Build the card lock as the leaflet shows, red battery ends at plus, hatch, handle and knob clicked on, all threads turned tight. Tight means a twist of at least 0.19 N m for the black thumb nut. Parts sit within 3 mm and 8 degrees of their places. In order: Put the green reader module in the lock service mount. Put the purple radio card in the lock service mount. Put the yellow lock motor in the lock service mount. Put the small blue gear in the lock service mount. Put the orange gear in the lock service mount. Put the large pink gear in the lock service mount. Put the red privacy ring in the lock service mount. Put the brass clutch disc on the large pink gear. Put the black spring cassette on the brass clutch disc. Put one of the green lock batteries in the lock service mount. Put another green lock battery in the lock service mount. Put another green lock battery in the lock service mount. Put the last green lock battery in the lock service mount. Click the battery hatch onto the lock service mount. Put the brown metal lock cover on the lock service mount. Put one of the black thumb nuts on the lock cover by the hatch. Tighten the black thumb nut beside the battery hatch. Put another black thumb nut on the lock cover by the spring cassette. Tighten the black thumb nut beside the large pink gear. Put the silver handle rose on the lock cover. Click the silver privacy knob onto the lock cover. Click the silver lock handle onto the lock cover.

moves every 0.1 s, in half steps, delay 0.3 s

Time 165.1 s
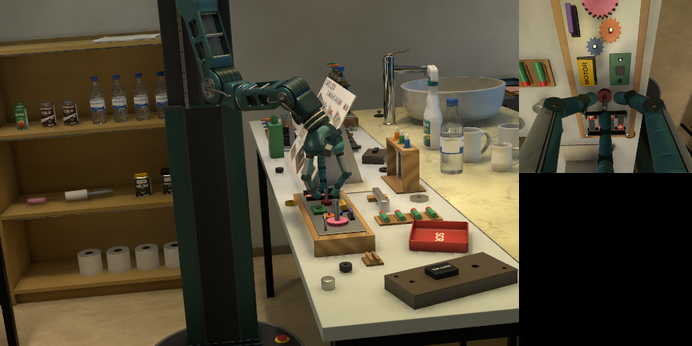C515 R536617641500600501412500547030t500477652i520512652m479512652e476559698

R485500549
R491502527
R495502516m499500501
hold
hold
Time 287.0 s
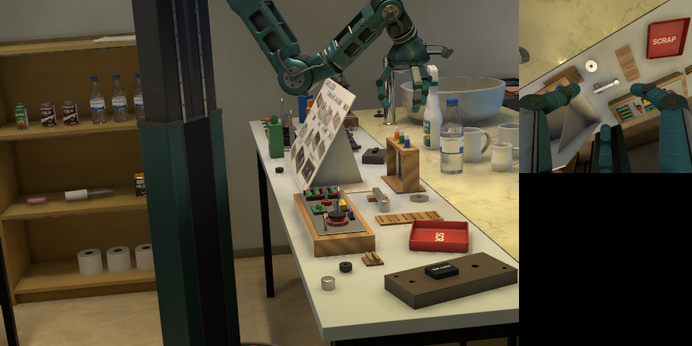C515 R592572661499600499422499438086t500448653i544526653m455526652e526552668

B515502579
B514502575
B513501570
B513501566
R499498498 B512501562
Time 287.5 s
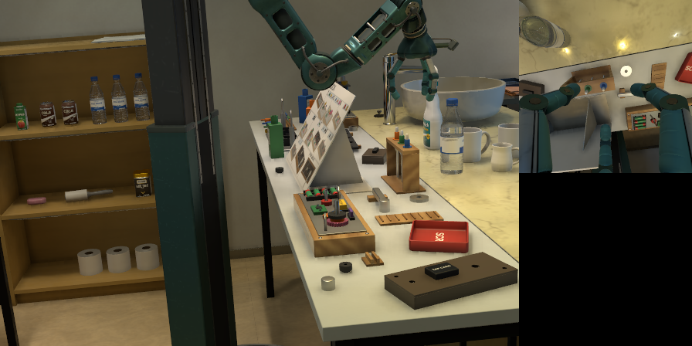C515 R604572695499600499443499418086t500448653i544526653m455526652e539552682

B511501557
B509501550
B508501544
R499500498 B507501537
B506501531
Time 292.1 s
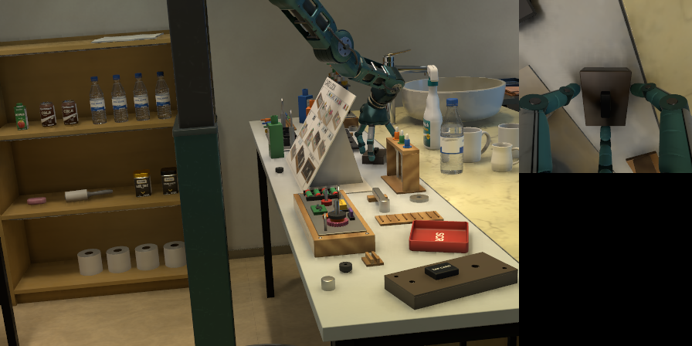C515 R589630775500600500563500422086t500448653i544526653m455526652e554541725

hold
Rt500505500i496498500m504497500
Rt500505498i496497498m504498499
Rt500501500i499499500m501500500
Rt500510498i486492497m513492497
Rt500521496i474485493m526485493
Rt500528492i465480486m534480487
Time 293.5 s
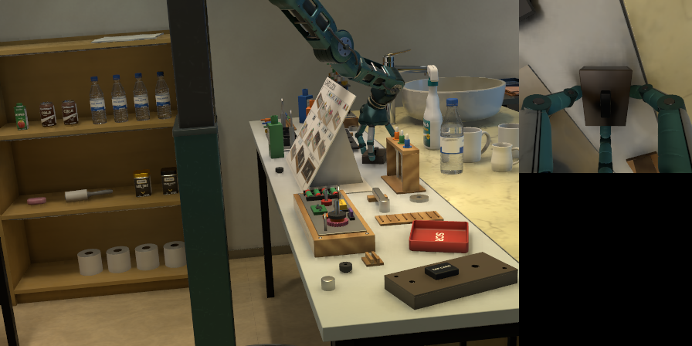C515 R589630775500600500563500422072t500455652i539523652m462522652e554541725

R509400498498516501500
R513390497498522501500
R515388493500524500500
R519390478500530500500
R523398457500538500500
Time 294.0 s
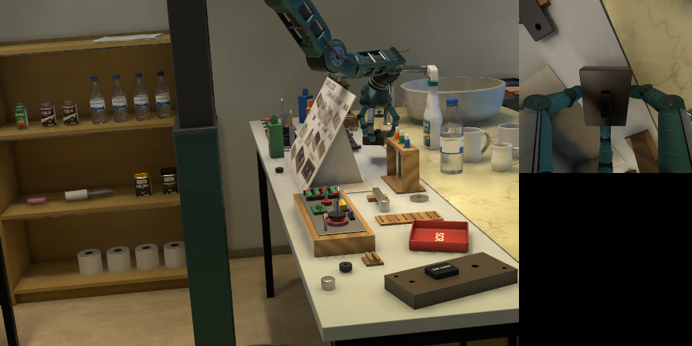C515 R590613775500600500556500417072t500455652i539523652m462522652e548547721

R527414434498546501500
R531428416498550501500
R531440406500552500500
R533444404499552498500
R529452410497550500500
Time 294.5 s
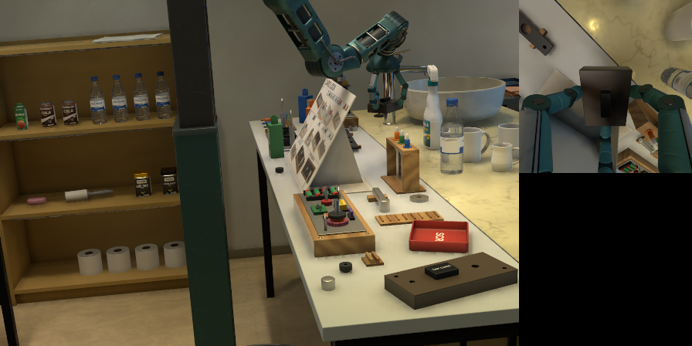C515 R596588764500600500527500404072t500455652i539523652m462522652e547550715

R526456422498544501500i467480487
R519468440500534500500i467480487
R514478459500522500500i467480487
R509486476497514500500i467479487
R506490485497508500500i467479487
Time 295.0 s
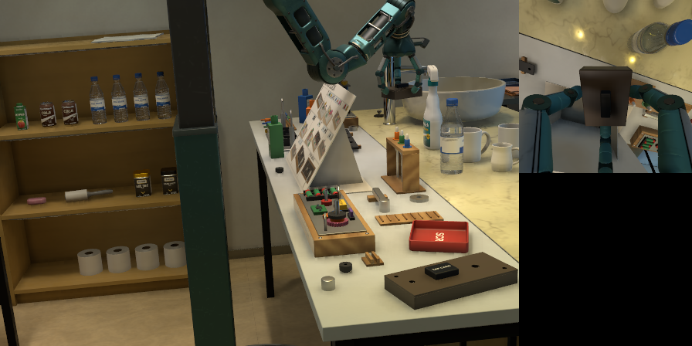C515 R603575742500600500484500401072t500455652i539523652m462522652e547552706

Ri467479487
Ri468479487
Ri468479487
Ri468479487
Ri468479487
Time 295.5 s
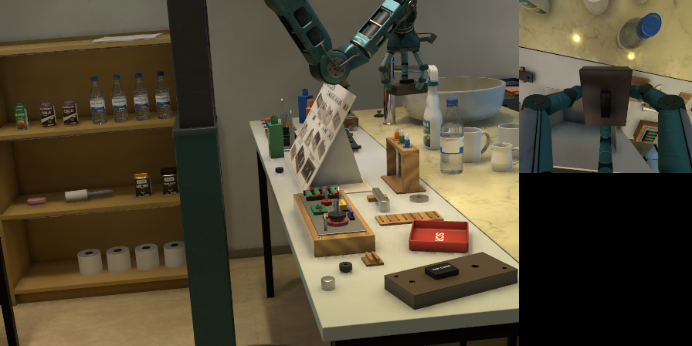C515 R604572737500600500475500403072t500455652i539523652m462522652e548552703

Ri468479487 B499500497
Ri468479487 B498500490
Ri468479487 B497500482
Ri468479487 B495500475
R500498497i468479487 B494500469
Ri468479487 B492500462
Ri468479487 B491500455
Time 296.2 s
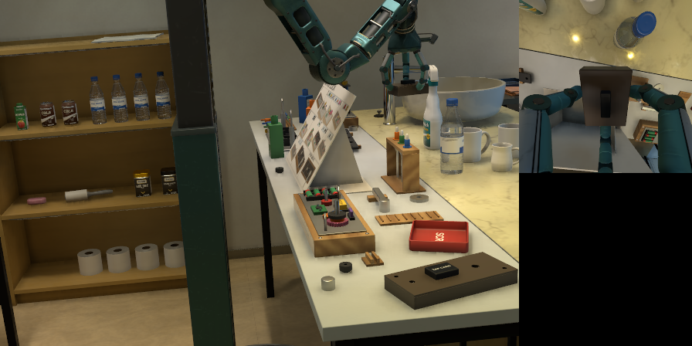C515 R605572734500600499473499404072t500455652i539523652m462522652e548552702

R499500498i468479487 B490500449
Ri468479487 B489501443
Ri468479487 B488501438
Ri468478487 B487501433
Ri468478487 B486501429
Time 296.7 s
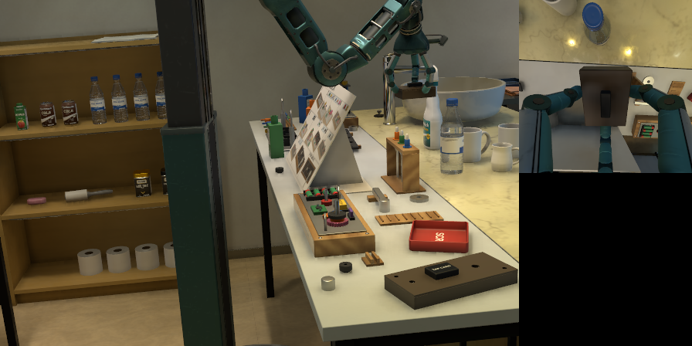C515 R606572717500600499460499409072t500455652i539523652m462522652e545552693

R499500498500502500500i468478487 B485501424
Ri468478487 B484501420
Ri468478487 B483501417
Ri468478487 B483501415
Ri468478487 B483501413
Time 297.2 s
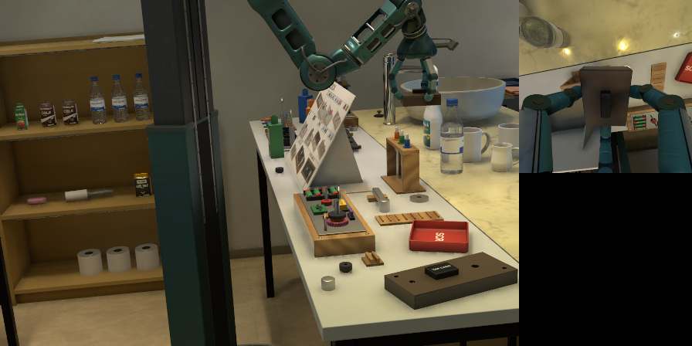C515 R602572688500600499438499421072t500455652i539523652m462522652e538552680

Ri468478487 B483502411
Ri468478487 B482502409
Ri468478487 B482502411
Ri468478487 B482502412
Ri468478487 B483502413
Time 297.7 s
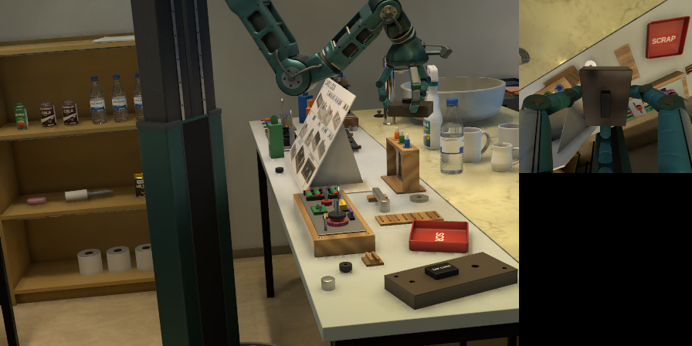C515 R588572654500600500417500444072t500455652i539523652m462522652e524552666

Ri468478487 B483502414
Ri469478487 B483502417
Ri469478487 B484502418
Ri469478487 B485502422
Ri469477487 B485501426
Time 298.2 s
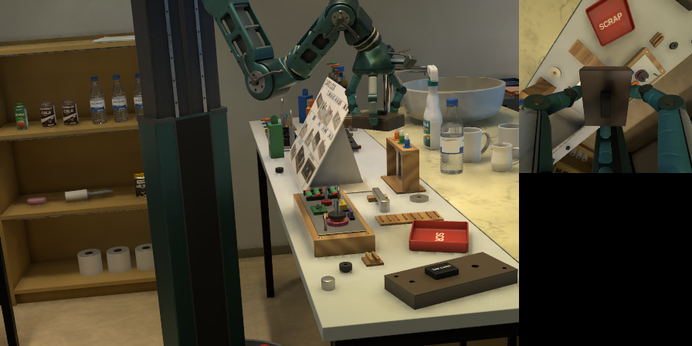C515 R562572626500600500404500473072t500455652i539523652m462522652e506552657

Ri469477487 B486501431
Ri469477487 B487501434
Ri469477487 B489501439
Ri469477487 B489501445
R503500500i469477487 B491501451
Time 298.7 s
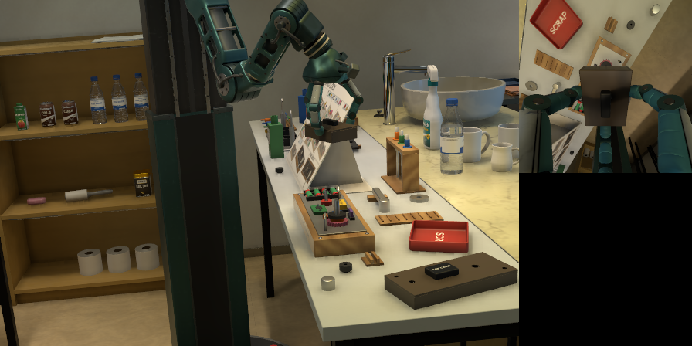C515 R534572609500600500400500500072t500455652i539523652m462522652e488552655

Ri469477487 B492501458
Ri469477487 B493501465
Ri469477487 B494501471
Ri469477487 B496501478
Ri469477487 B498501485
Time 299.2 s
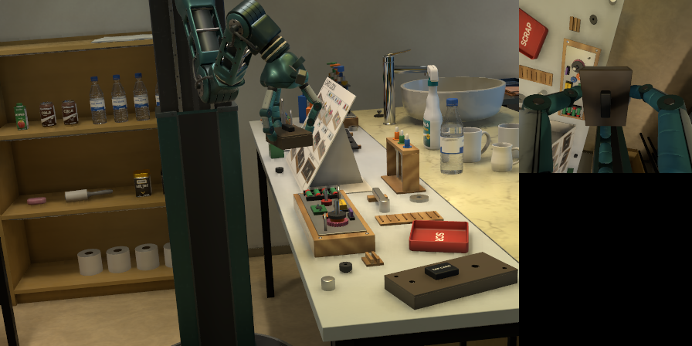C515 R513572602500600500402500519072t500455652i539523652m462522652e476552655

R503500500500498500500i469477487 B499501492
Ri469477487
Ri469477487
Ri469477487
Ri469477487
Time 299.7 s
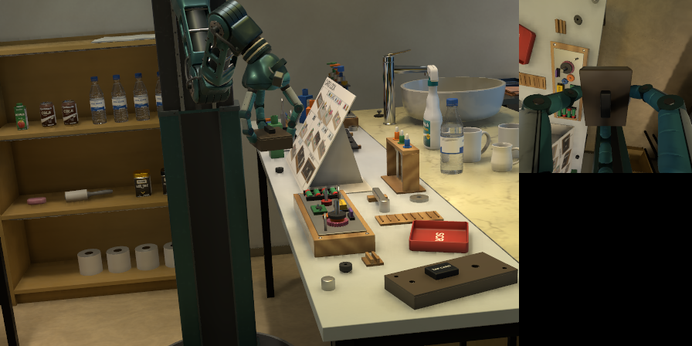C515 R505572600500600500403500526072t500455652i539523652m462522652e472552656

Ri469477487
Ri469477487m531482488
Ri469477487
Ri469477487
Ri469477487
Ri469477487
R502500506500496500500i469476487 B500500500
R509500518500488500500i469476487
R518500537499476498500i469476487
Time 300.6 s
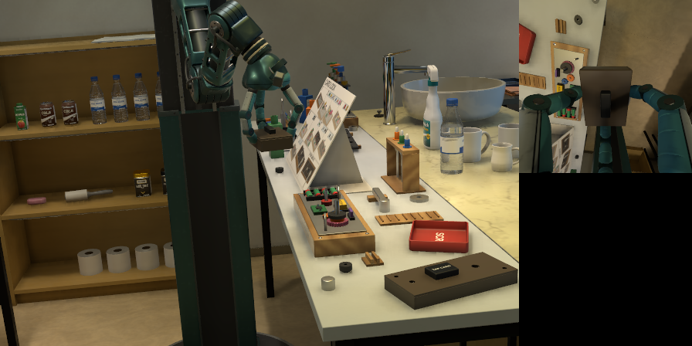C515 R505572600500600500403500525072t500455652i539523652m462522652e472552656

R529500558499462498500i469476487
R542502574499450498500i469476487m530483488
R555508581498444497500i469476487
R560518582498442494500i469476487
R560532582498442494500i469476487m530483489
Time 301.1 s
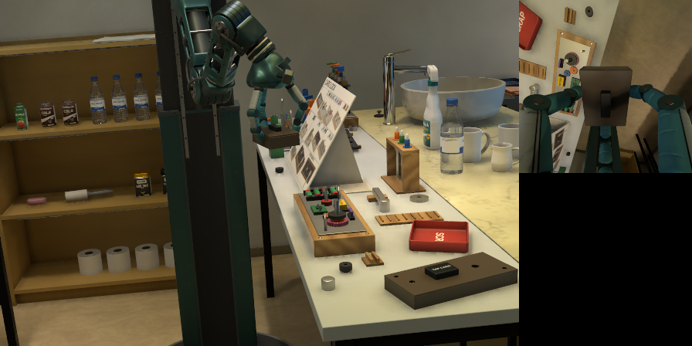C515 R509572607500600499400500510072t500455652i539523652m462522652e473553659

R554544580496444495500i469476487
R545556579499446498500i469476487
R536566576500448500500i469476487
R525574572501448504500t500527492i469476487
R519580568502450506500i469476487
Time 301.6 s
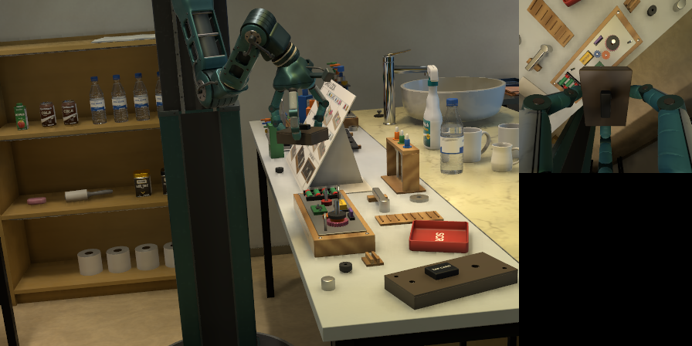C515 R523578627504600497408503460072t500455652i539523652m462522652e476557669

R518582567502450506500i469476487
R519580564502452503500i469476487
R517572555502458503500i469476487
R516562543501468502500i469476487
R509550526500482500500i469476487
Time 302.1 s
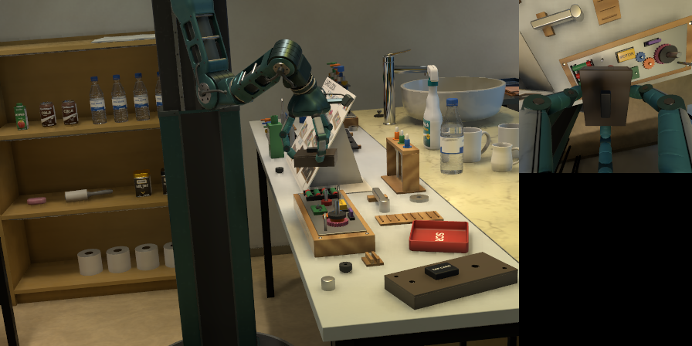C515 R531597646501600499436500423072t500455652i539523652m462522652e475560679

R504538512500492500500i469476487
R502524503i469476487
R501514502i469476487
R500506500i469476487
Ri469476487
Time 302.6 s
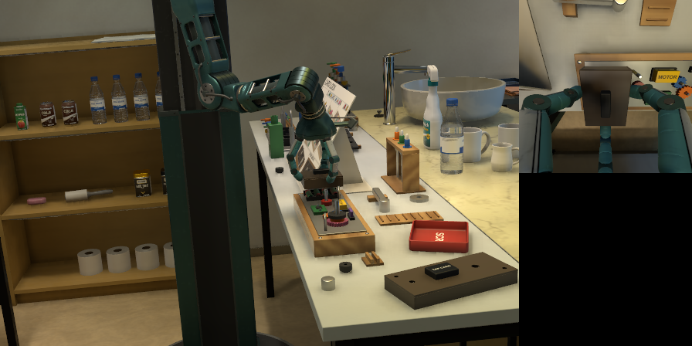C515 R534613656500600500456500410072t500455652i539523652m462522652e476560682

Ri469475487
Ri469475487
Ri469475487
Ri469475487
Ri469475487
Rt500528492i469475487m529483489
Ri469475487
Ri469475487
R500500500500498500500i469475487
R499504498i469475487
R499508498498498501500i469475487
R497510500i469475487
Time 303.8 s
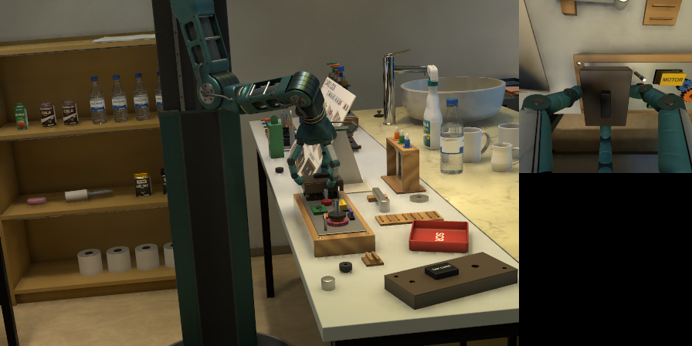C515 R534614656500600500456500410072t500455652i539523652m462522652e476560682

R498510501i469475487
R500510500i469475487
R502510499i469475487
R500508500i469475487
R500510500i469475487
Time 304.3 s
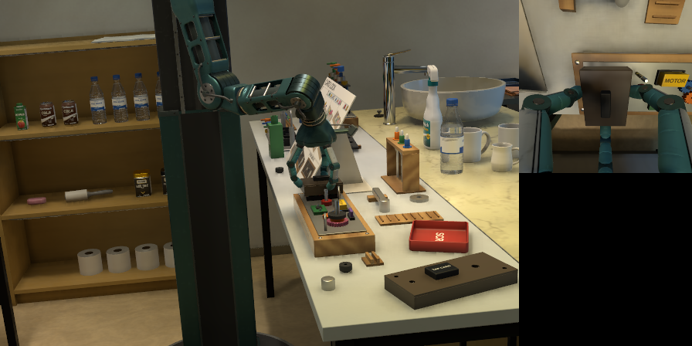C515 R533616656499600499458499409072t500455652i539523652m462522652e476560682

R500510500i469475487
R500508500i469475487
R500504500i469475487
Ri469475487
Ri469475487
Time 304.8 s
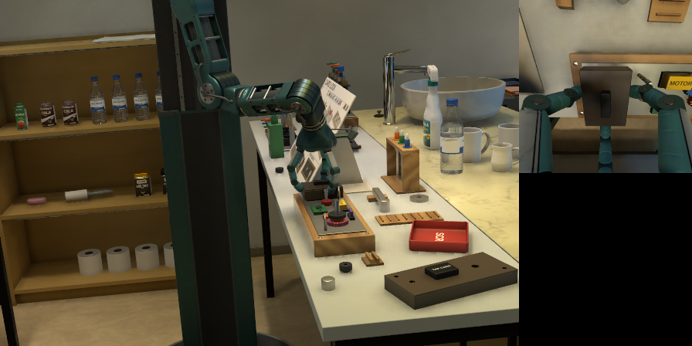C515 R534619656499600499458499409072t500455652i539523652m462522652e476560682

Ri469475487m529484490
R502504499t500529491i468474486m530483489
R502506499i467474486
R502510499i467474486
R502514499i468474486
R502518499t500528492i469475487
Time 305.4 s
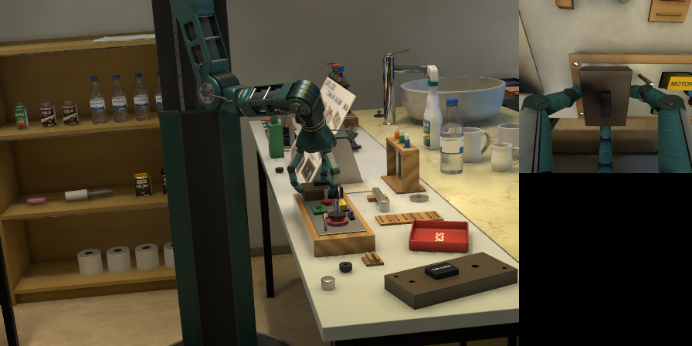C515 R534619656500600499457499410072t500455652i539523652m462522652e476560682

R502520499i469475487
R502522499t500527492i466480486m533481487
R502522499
hold
R502520499
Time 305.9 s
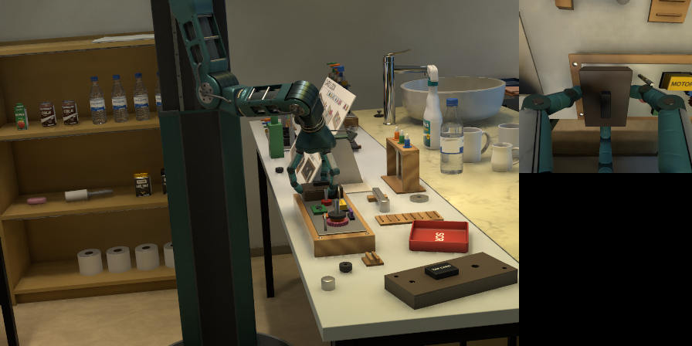C515 R533620656501600499457499410072t500455652i539523652m462522651e476560682

hold
R502518499
R502512499
R502504499
R502498499
R502494499
R502494499
R502494499
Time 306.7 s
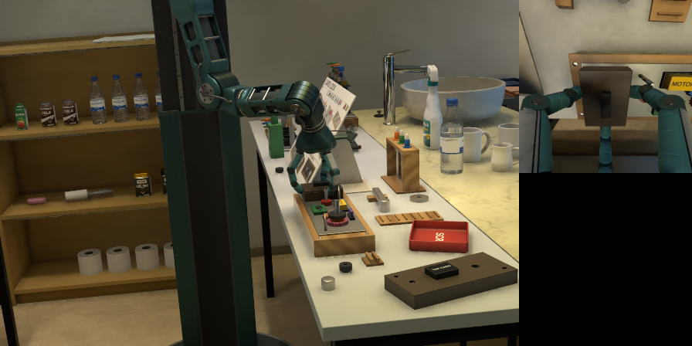C515 R533620656500600500457499410072t500455652i539523652m462522651e476560682

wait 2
R500496500
R500498500t500521495i473485492m525485492
R500500500t500507499i491495499m509495499
Rt500500501i500500501m500500501
Rt500499501i501500500m499500500
Rt500499501i501501500m499501500
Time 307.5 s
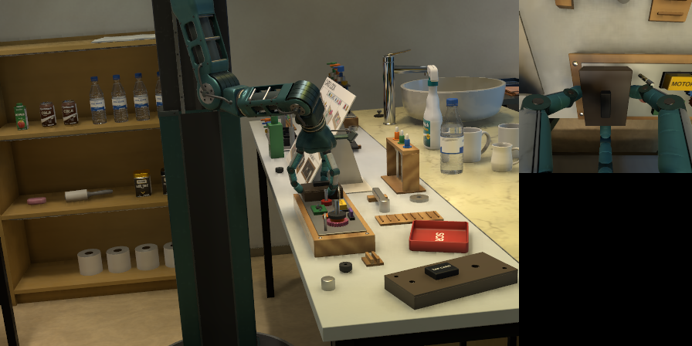C515 R533620656500600500457499410072t500455652i539523652m462522652e476560682

Rt500498500i501501500m498501500
Rt500496500i503502500m497502500
hold
Rt500499500
Ri503502500
Rt500501500i504502499
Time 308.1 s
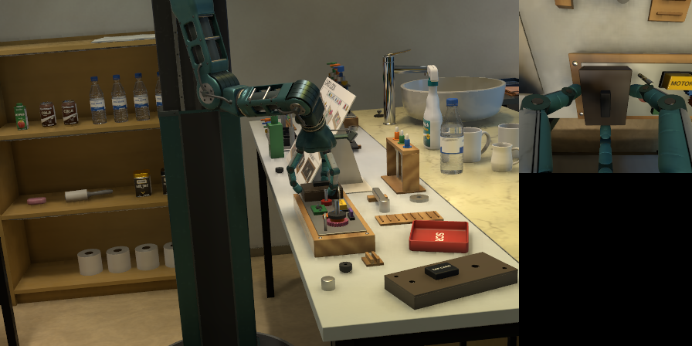C515 R533619656499600499457499410079t500451653i541524653m459524653e476560682

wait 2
R502480499
R503458498502500499500i504502500
R504440492i501501501
R507440482i499499501
R514460459i498499500
R519484440i498499500
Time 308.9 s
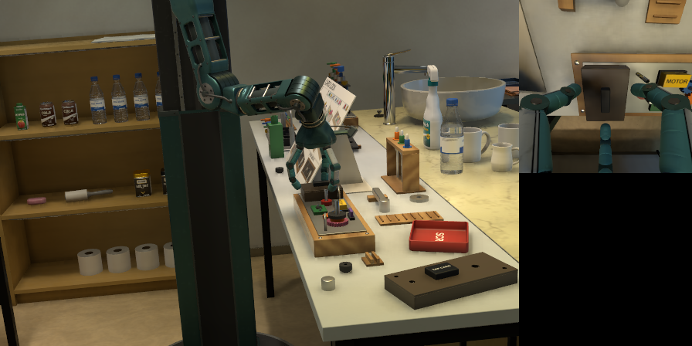C515 R534616656500600499457499410084t500450653i545526652m457525652e476560682

R521500441
R516502455
R509500473
R503500485
R501500494
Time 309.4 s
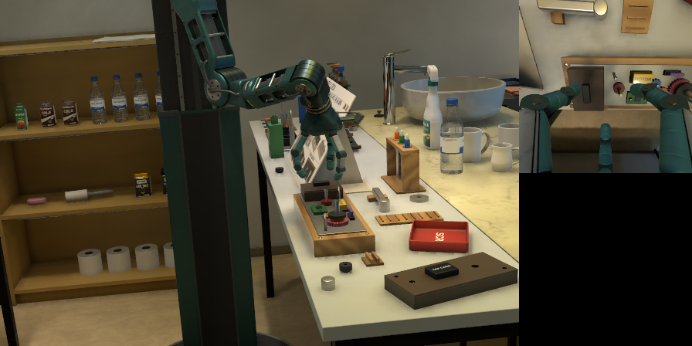C515 R537607645500600500457500410083t500450653i544525652m457525652e482557674

hold
hold
hold
Rt500495501i504502501m495503501
Rt500484502i514508502m486508502
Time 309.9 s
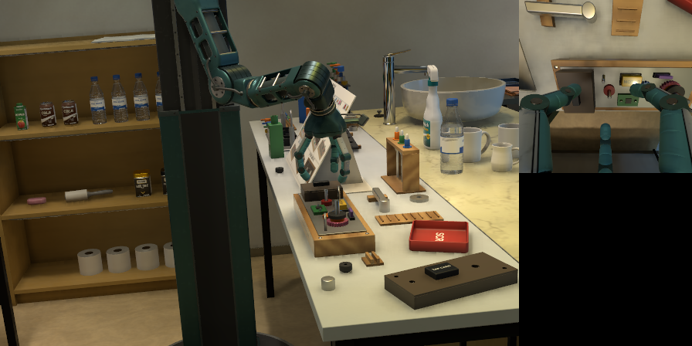C515 R538607641500600500457500410083t500450653i543525653m457525652e484555671

Rt500476501i523513501m477514501
Rt500473499i524514499m476514499
Rt500482498m483510498
Rt500490498i508505498
Rt500496499
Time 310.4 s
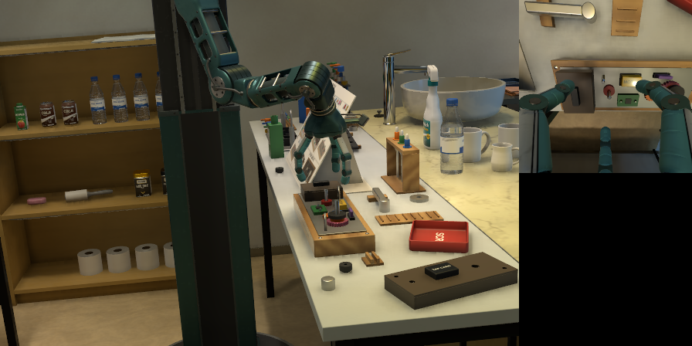C515 R538607641500600500457500410114t500434655i557533655m444533655e484555672

Rt500499500
R503498500t500506500i498499500m503498500
R517486502500498497500t500514500i493496500m508496500
R539476505500492497500i490494500m510494500
R569472515500484500500t500508499i491495499m509495499
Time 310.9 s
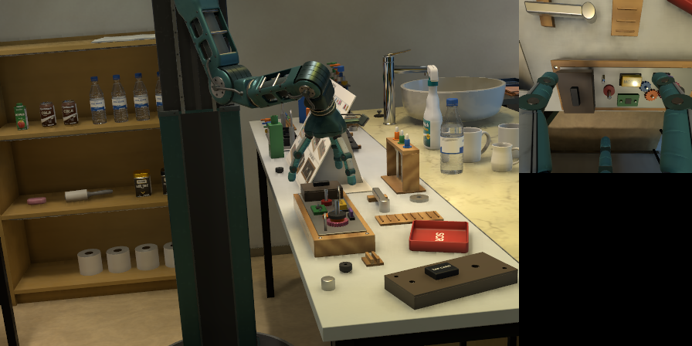C515 R538607641500600500457500410147t500415653i573542653m427542653e484555672

R595476525501476502500t500505500i491495500m509495500
R605478528501472502500t500505500i490494500m509495500
R601480526500474500500t500505500i490494500m510494500
R577484519500480500500t500506500i490494500m510494500
R554488514499486498500t500507500i490494500m510494500
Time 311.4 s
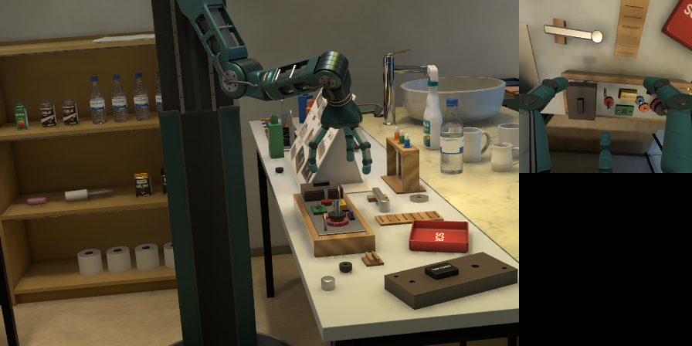C515 R551602644500600500467500406122t500431653i560535652m440535653e494551668

R532492508500492497500t500508500i490494500m510494500
R518496504t500508500i490494500m510494500
R508498501500498500500t500508500i490494500m510494500
Rt500508500i490494500m510494500
Rt500509500i489494500m511494500
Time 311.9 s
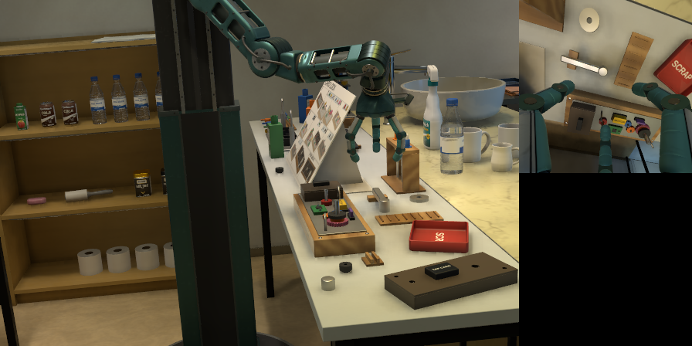C515 R569599648500600500482500402092t500441653i545526653m455526653e510539665

Rt500512500i495497500m505497500
Rt500512500i495497500m505497500
Rt500512500 B504500500
Rt500505499i491495498m509495498 B512500500
Rt500502500i499500500m501499500 B522500501
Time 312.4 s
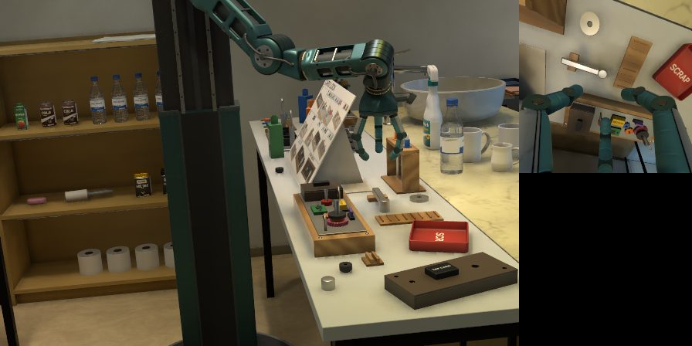C515 R571599649500600500483500401060t500455653i530518653m469518653e511538665

Rt500502500 B531500501
B540500501
Rt500502500 B548500501
B556500501
B561500501
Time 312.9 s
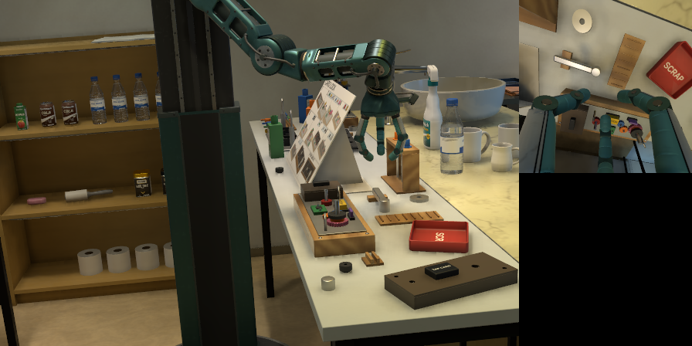C515 R571598642500600499484499401047t500465652i526515652m474515652e512538658

B566500502
B570500502
B573500503
B574500502
B574500503
